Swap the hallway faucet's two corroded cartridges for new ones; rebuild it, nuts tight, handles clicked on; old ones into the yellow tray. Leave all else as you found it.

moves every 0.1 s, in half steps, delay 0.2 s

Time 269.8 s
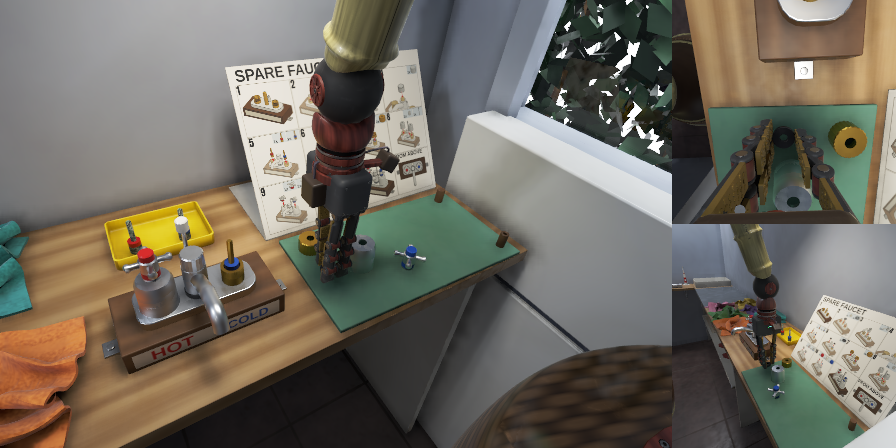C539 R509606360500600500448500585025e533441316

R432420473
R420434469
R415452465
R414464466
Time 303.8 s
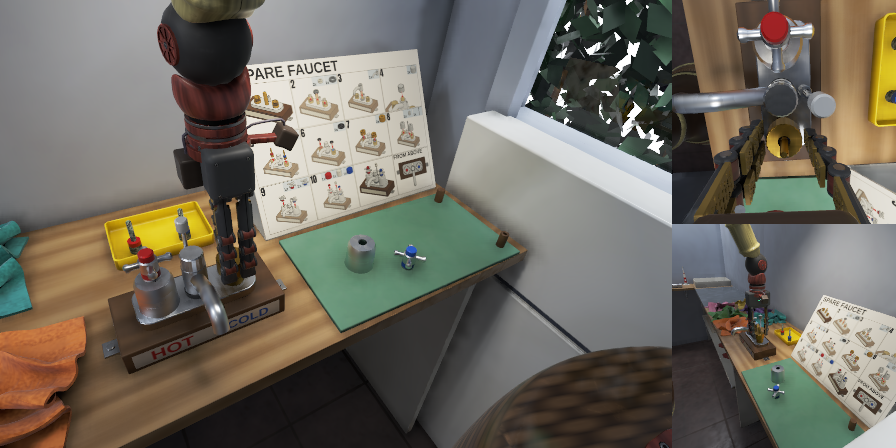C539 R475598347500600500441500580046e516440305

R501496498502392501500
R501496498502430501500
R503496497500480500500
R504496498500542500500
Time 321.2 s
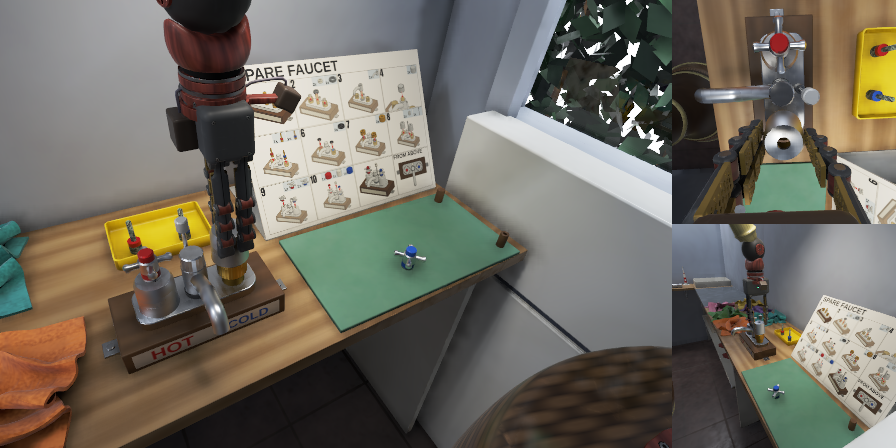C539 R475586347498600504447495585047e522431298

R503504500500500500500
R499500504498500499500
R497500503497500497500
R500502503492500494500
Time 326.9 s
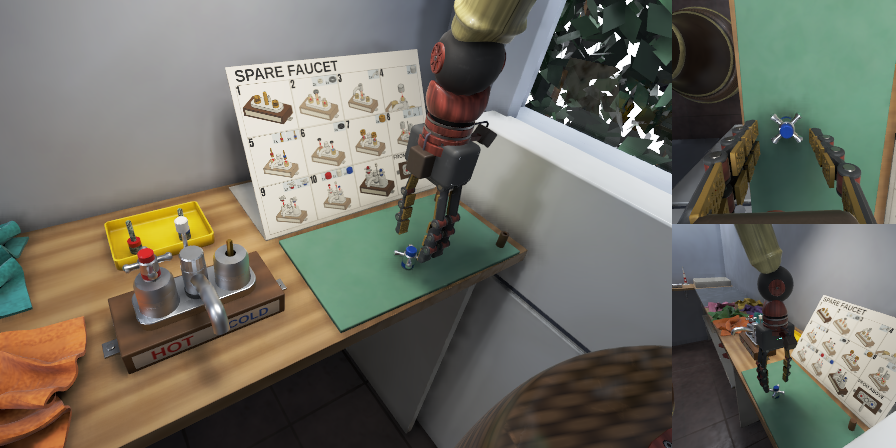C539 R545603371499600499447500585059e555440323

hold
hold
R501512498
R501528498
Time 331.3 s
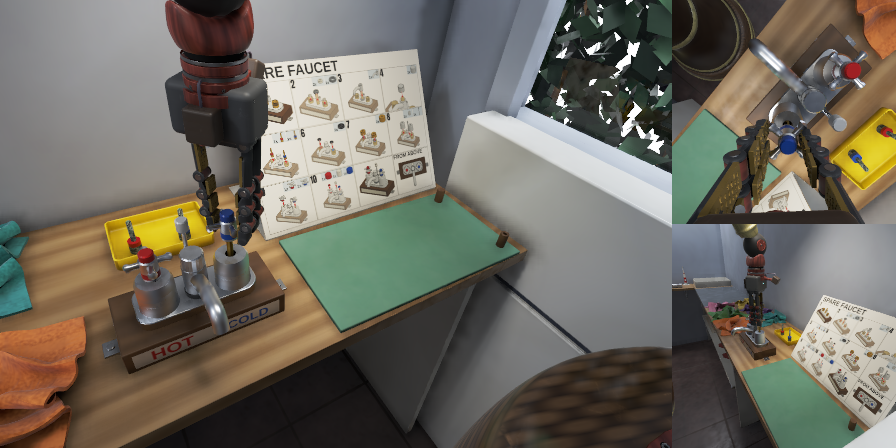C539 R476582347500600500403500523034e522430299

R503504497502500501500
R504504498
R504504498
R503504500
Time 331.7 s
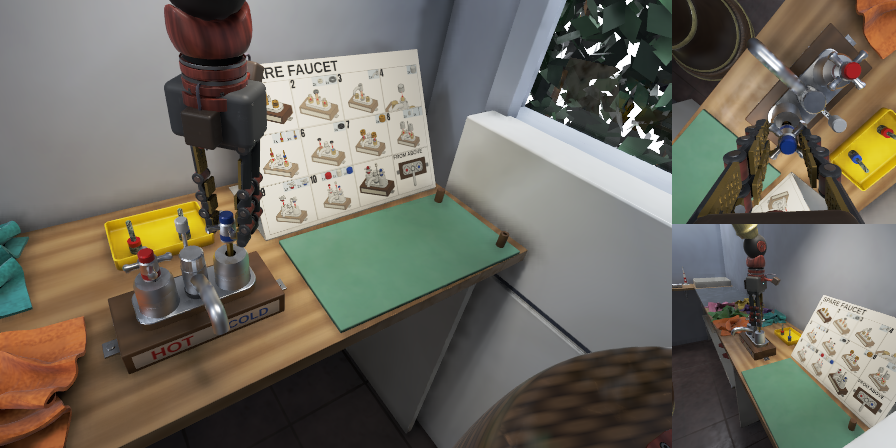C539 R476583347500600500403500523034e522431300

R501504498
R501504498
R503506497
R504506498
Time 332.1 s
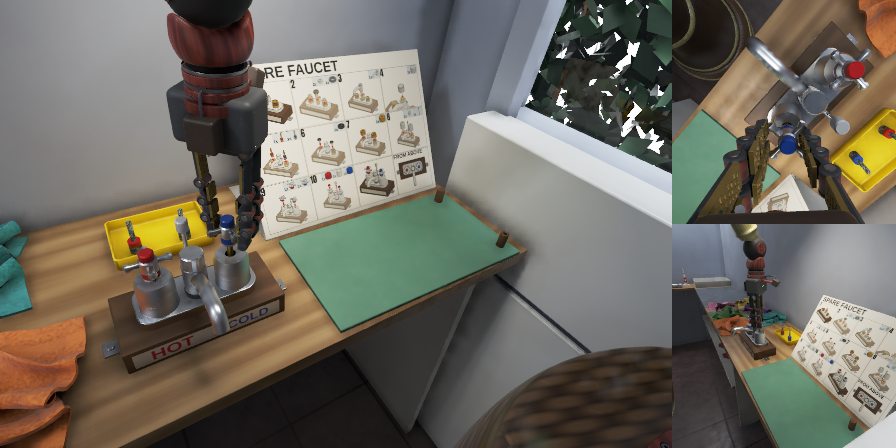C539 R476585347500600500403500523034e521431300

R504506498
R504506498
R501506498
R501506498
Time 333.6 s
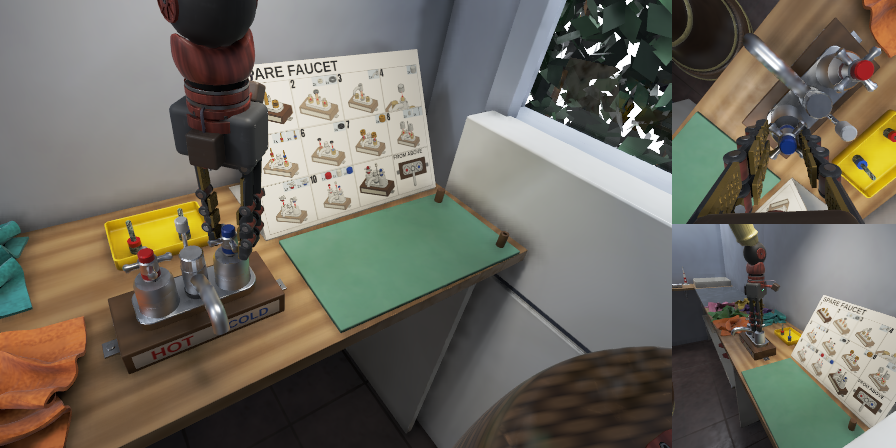C539 R476589347500600500403500523034e520434302

R503518497
R503522497
R503526497
R503528497
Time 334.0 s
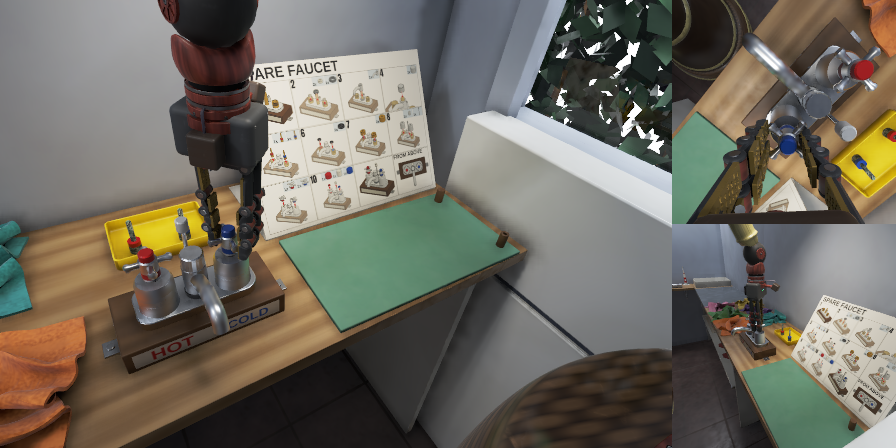C539 R476589347499600501403499523034e520434302

hold
R501526498
hold
hold
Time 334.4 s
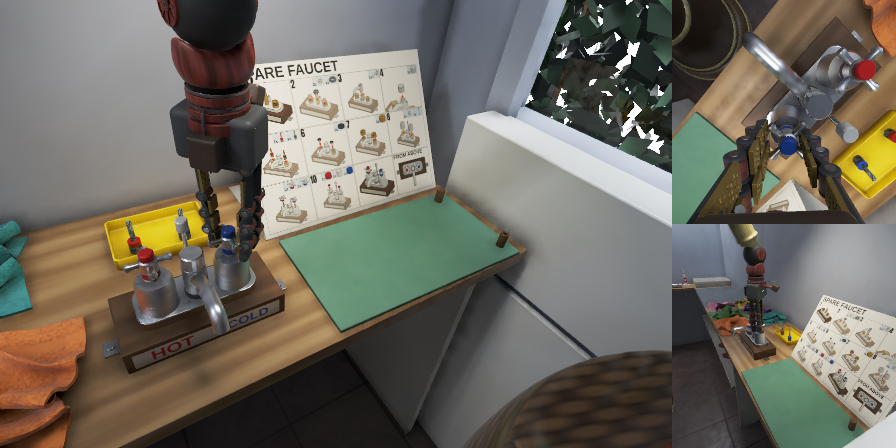C539 R476589347500600501403500523034e519435303

hold
R503516497
R503508497
R503502497
R503498497
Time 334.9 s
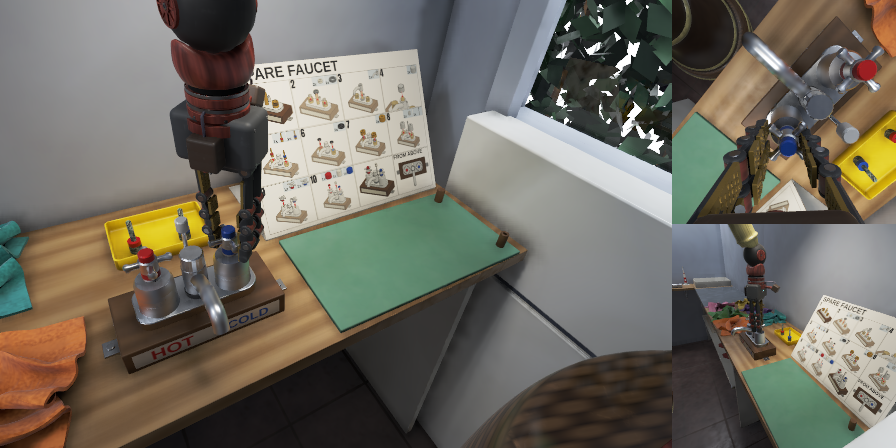C539 R476590347500600500403500523034e519435303

R503494497
hold
R503492497
hold
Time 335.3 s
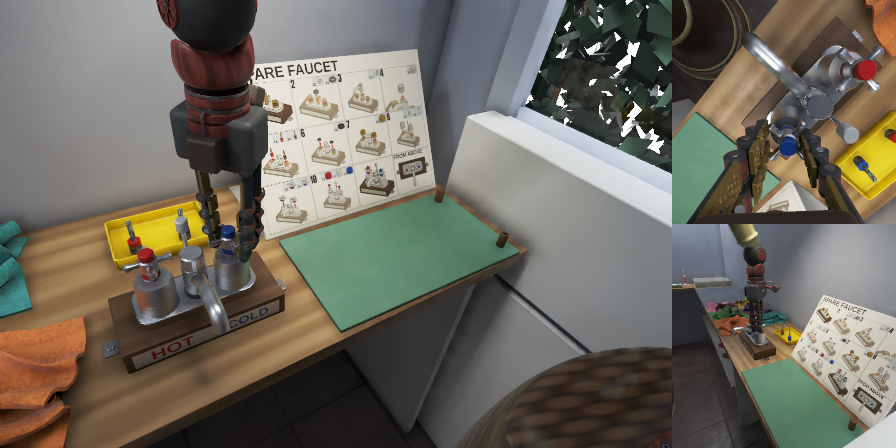C539 R476590347500600501403500523034e519434302

hold
R501494498500500500518
R501496498
hold
hold
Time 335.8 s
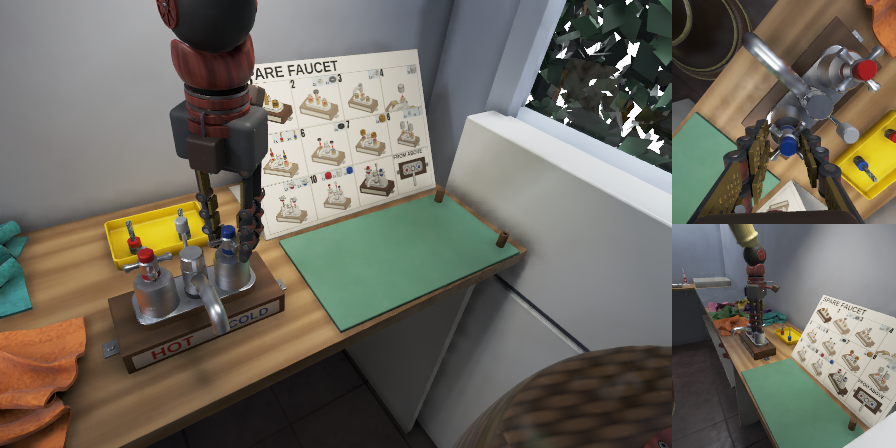C539 R476590347500600501403500523034e520434302

hold
R504498498
hold
hold
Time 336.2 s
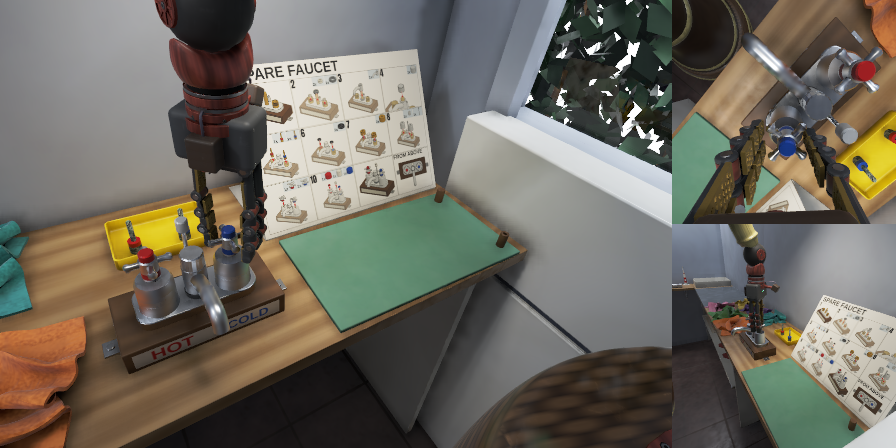C539 R476589347500600501403500523049e519434302

hold
hold
R501480498
R501460498
R503442500
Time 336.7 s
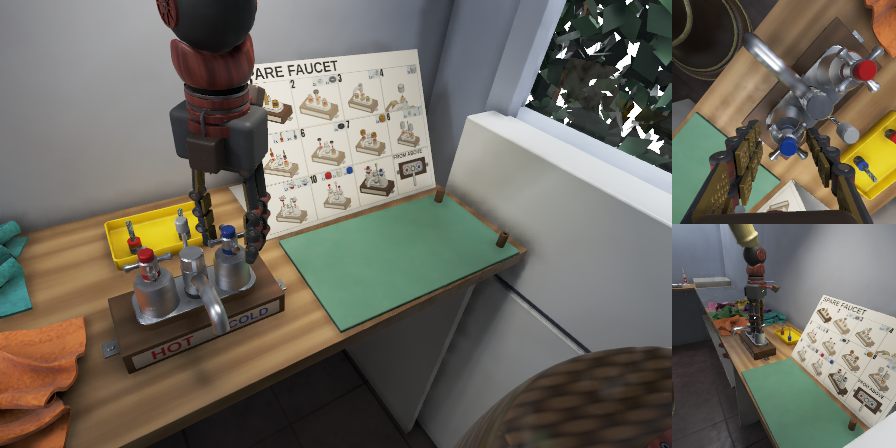C539 R476589347500600500403500523052e520434302

R507436495500500500523
R509424492
R513414487
R523418475
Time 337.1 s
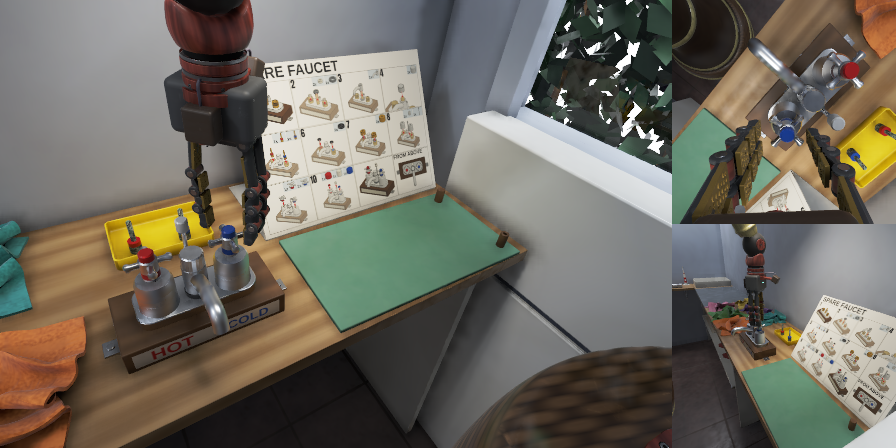C539 R476580347500600501403499523052e523429298

R533432465498500499500
R538454459
R536474462
R530494470
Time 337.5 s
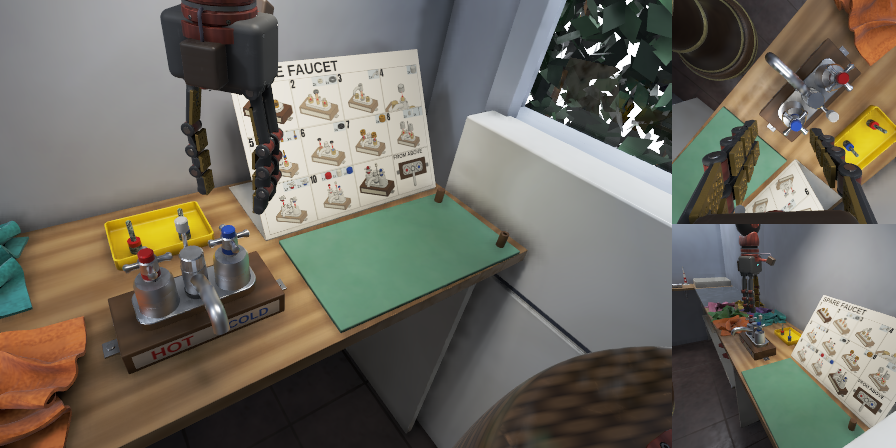C539 R480564343500600501403499523064e532419289

R519502480
R512504489
hold
hold
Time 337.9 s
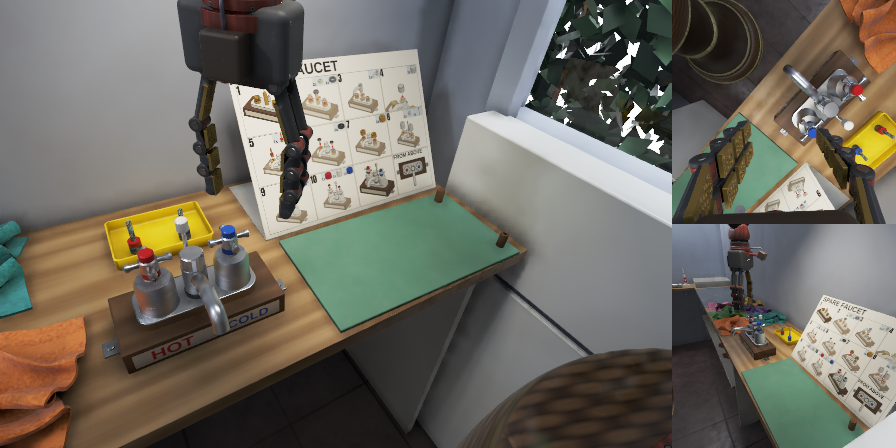C539 R486562336500600500403500523075e537416284

hold
hold
hold
hold
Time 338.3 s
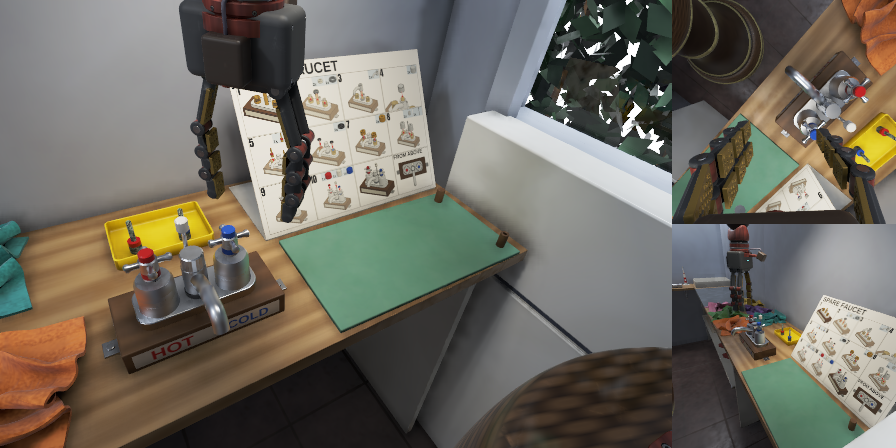C539 R486562336500600500403500523075e537416284

hold
hold
hold
hold
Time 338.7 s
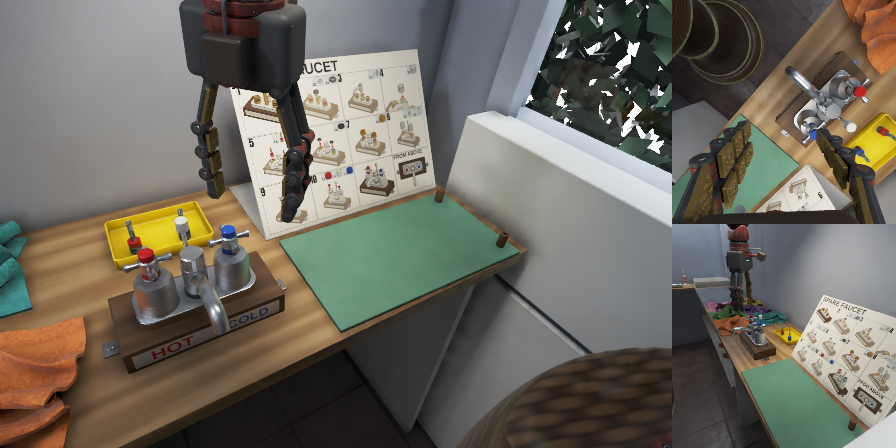C539 R486562336500600500403500523075e537416284

hold
hold
hold
hold
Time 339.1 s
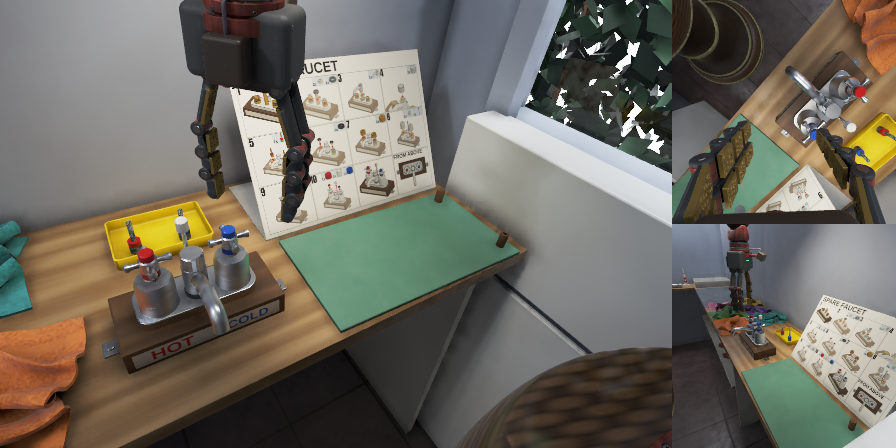C539 R486562336500600500403500523075e537416284

done
